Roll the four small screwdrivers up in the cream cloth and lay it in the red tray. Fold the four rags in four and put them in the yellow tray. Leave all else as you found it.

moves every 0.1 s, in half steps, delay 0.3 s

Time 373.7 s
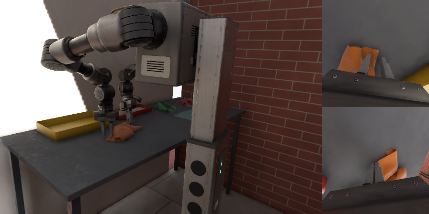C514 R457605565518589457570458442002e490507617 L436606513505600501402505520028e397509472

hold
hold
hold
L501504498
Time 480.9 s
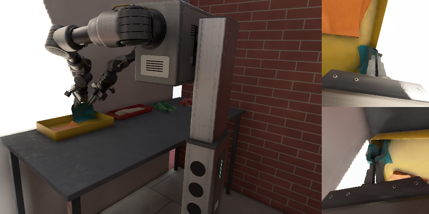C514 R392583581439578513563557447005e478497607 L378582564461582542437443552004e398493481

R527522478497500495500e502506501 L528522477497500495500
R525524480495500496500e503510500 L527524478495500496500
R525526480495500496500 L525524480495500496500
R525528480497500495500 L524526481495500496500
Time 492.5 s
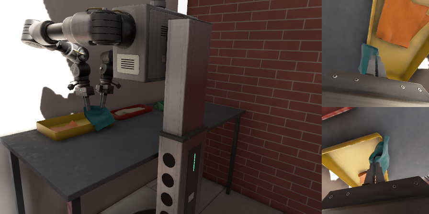C514 R415583561491595469576486437003e464497622 L401583544515599496424514564004e368489497

R475526520495500496500 L475528520495500496500
R475526520497502495500 L475526520495500496500
R475528520495502493500 L476528522494500495500
R475530520497500495500 L475528520497500495500
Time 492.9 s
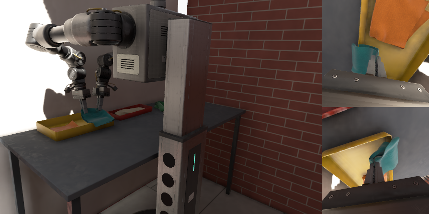C514 R411587565495594466576482437003e462499620 L397587548519598494425518563004e369491500

R476530522495500496500 L476530519497500495500
R476528519495500496500 L475528520497500495500
R476528522497500495500 L475528520495500496500
R475528520497500495500 L476528519495500496500
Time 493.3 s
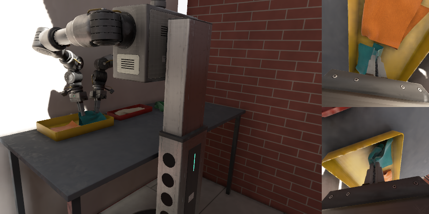C514 R406593569498593463575477438003e459502616 L392592552522597491426523563004e373495505

R475530520 L476530519495500496500
R476530519498500496500 L475530520
R476530522498500496500 L475530520497500497500
R476526522497500497500 L476528519497498497500e565536550
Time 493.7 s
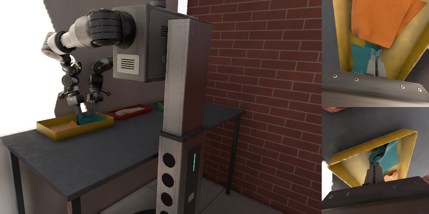C514 R401598573501592461574472438003e455505610 L387598556526596488427528562004e379499512

R481522516497500497500 L481522516e555532540
R499502502500500500500 L499502502500500500500e500498500
R496506505
hold
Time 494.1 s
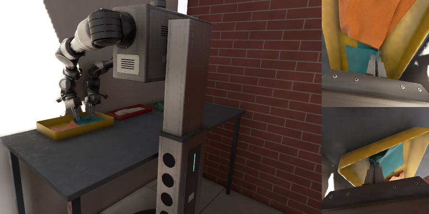C514 R397602576503591459573470439003e450508600 L382603560528595486427531561004e391506521

hold
hold
R500502500 L501502498
R504498498503500503500 L503500497502500504500
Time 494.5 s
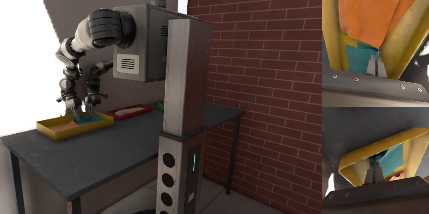C514 R397602577503591459573470439003e450508600 L382603560528595486427531561004e391506521

R504490495508500507500 L504490495506500508500
R505480494511500512500 L504478495511500512500
R507470492513500516500 L505466494514500517500
R507464495514500520500 L505462497517500520500
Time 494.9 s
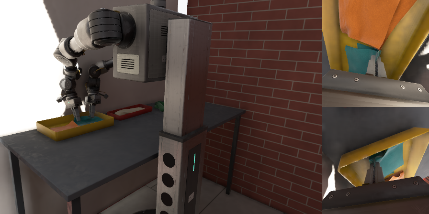C514 R397602577502592461574472438003e450508601 L383603559526596487426529561004e389505520

R504460498516500522500 L503458500517500520500
R500460500516500519500 L502460501516500519500
R496458502516500519500 L499458502516500519500
R495460503516500519500 L497460503516500519500
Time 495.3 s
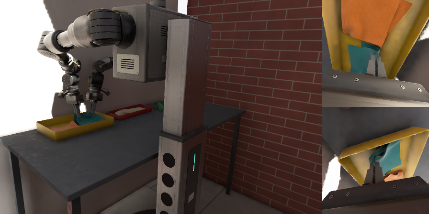C514 R398596576491595470576487436003e456504612 L383596559514599497424513563004e376498508

R495458503516500519500 L493458505516500519500
R491458508514500517500 L491460508516500519500
R488460511514500517500 L487460512514500517500
R481464516514500517500 L484462515513500516500
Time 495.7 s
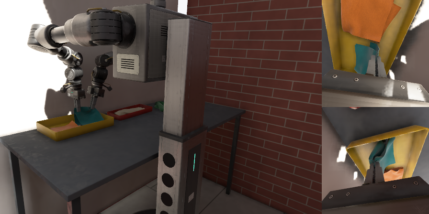C514 R397587576478596480577505436003e461499619 L383587559501600508423496564004e370492501

R479464519514500517500 L480464517514500517500
R475470520513500516500 L475472520514500517500
R473478522513500516500 L470480522514500515500
R476492519509500511500 L476490519509500511500
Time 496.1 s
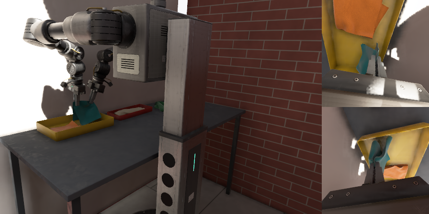C514 R394579579467594490575520437003e462494622 L380578562489598518425480563004e368486498

R484498513508500507500 L484498513505500507500
R492502506
hold
hold
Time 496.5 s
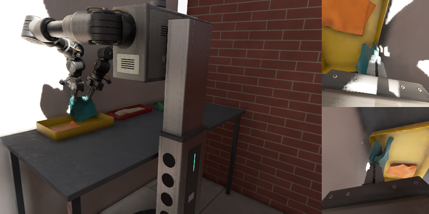C514 R389575583459591497573531439003e463491622 L375574566481595525427469561004e367484497

L500502500
hold
hold
hold
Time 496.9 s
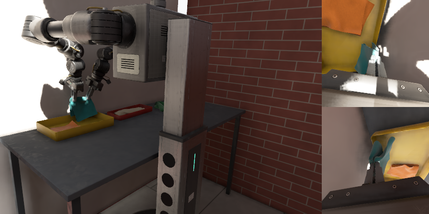C514 R389575583458591498573532440003e462491622 L375574566480595526427468561004e367484497

hold
hold
hold
hold
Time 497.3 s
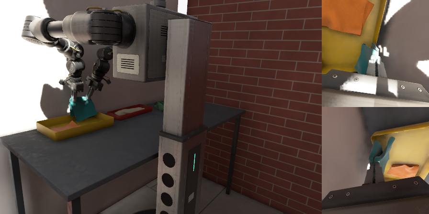C514 R389575583458591498573532440003e462491622 L375575566480595526427468561004e367484497

hold
hold
hold
hold
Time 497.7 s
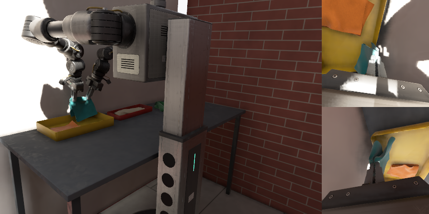C514 R389575583458591498573532439003e462491622 L375575566480595526427468561004e367484497

hold
hold
hold
hold
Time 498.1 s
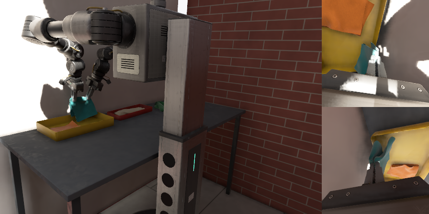C514 R389575583458591498573532439003e462491622 L375574566480595526427468561004e367484497

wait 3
R498508499499500502500 L498508499502500501500
R500514497e500502500 L500514497
R501522496 L500522494
R502524491 L502526491
R509520487 L509522487
R517514483 L517516483
R523510483 L523510483
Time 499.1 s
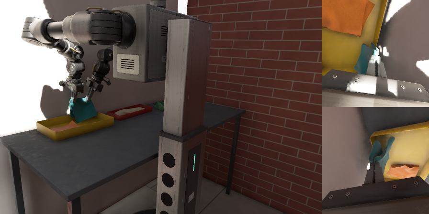C514 R389577583458590497573532439003e462492622 L375577566480594526427467560004e367486497

R524510481500500503500 L524508481502500501500
R524510481 L524508481
R524510481502500501500 L521510481
R521510481 L521512481
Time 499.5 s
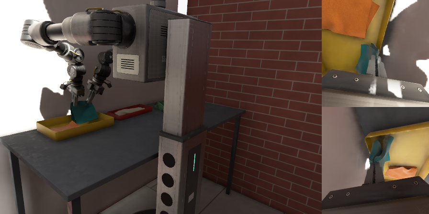C514 R391580580457590497573532439003e463495622 L377580563479594526427467560004e367488495

R521512481502500501500 L521512481500500503500
R517510486 L517510486
R511506494 L512506492
hold
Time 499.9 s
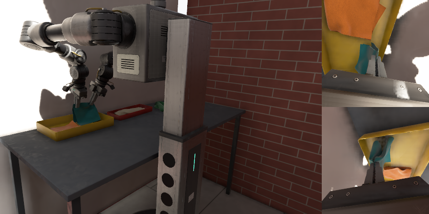C514 R396581576456590498572533439003e463497622 L382582559479594527427467560004e366490494

R501504498
hold
hold
R500500500
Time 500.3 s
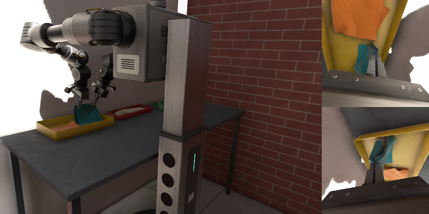C514 R398582574456590498572534439003e464498622 L384583557478594527428466560004e366491494

hold
hold
hold
hold
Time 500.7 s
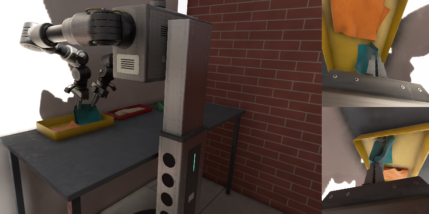C514 R399583574456590498572534440003e464498622 L384583557478594527428466560004e366491494

hold
R500500500
hold
hold
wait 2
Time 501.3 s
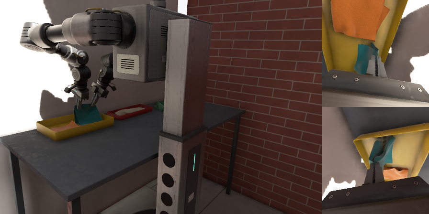C514 R398582574456590498572534440003e463498622 L384583557478594527428466560004e366491494

R504494498 L504492495500500497500
R508482494498500496500 L509482492498500496500
R516470487495500493500e494466500 L516470487495500493500e497466500
R521464481494500489500 L523466483492500491500
R532470475492500488500 L529470475489502488500
R537482469489500485500 L537482469488500487500
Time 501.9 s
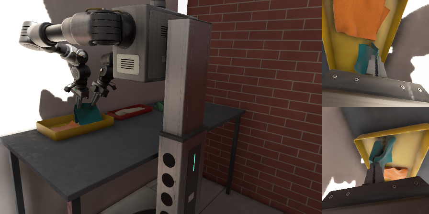C514 R399581573457590497572533439003e463497622 L385581556480594526427467560004e366489494

R543494466489500485500 L541492464488500487500
R543500466489500485500 L544500464489500485500
R544506464488500487500 L545506463489500485500
R544510461488500487500 L545510463489500485500
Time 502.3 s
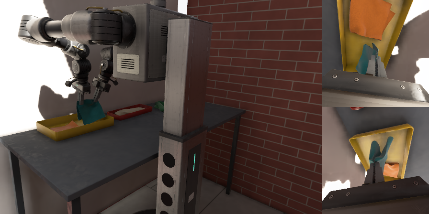C514 R405575568464593492575523438003e462491622 L391575551487597520425477562004e366484494

R544516464489500485500 L544514464488500487500
R543520466487500484500 L543520466487500484500
R539528467487500484500 L540528469486500483500e502518501
R536534470487500484500 L535536472486500483500
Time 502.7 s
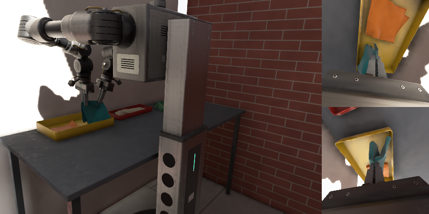C514 R414575561473595484576511436003e463492622 L400575544496599513424489564004e365484493

R533540473486500483500e504528498 L532540472487500484500
R531542476485500484500 L531542474487500484500
R528544477486500485500 L528542477487500484500
R525544480489500485500 L525544480488500487500
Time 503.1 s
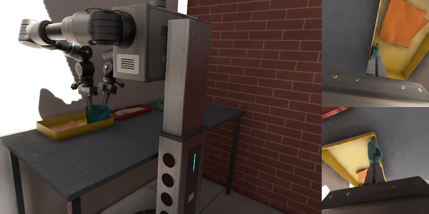C514 R422580554484596476577497436003e463498621 L408580537507600504423503564004e366489493

R521546481490500487500 L523548483489500488500
R520546483491498489500 L520548483489500488500
R516538487492500491500 L515536489492500491500
R510524495 L508522494497500495500
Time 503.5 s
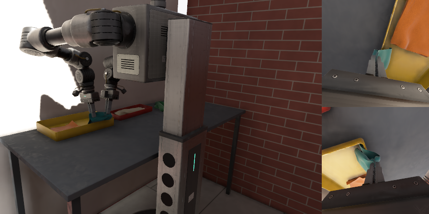C514 R427588550494594467575483437003e464505621 L413588533518598495424517563004e366496493

R504512498497500497500 L505510497
hold
hold
L500502500498500499500
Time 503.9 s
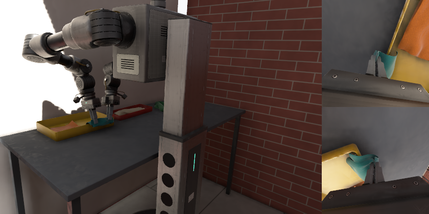C514 R430595547500593463574475438003e465511619 L416595530524597490426525562004e368503493

hold
hold
hold
hold
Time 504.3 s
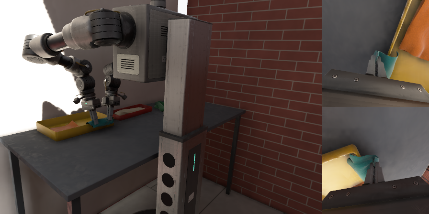C514 R431596547500592462574474438003e466511619 L417596530524596490426525562004e368503493

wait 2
R499488502503500503500 L497490503503500503500
R493474505506500508500 L492474506506500508500
R488458508511500512500 L487458510510500513500
R484448513514500515500 L483448514513500516500e492446503
R477442517514500517500 L477442517514500517500
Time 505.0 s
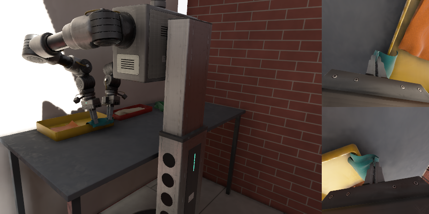C514 R430594547499593463575476438003e465511619 L416594530523597491425524562004e368503493

R473442522514500517500 L473440522514500517500
R472446523514500517500e489444504 L471444525514500517500
R468446525516500519500e489440504 L468446528514500517500
R463454531516500519500e492448501 L461454530514500520500
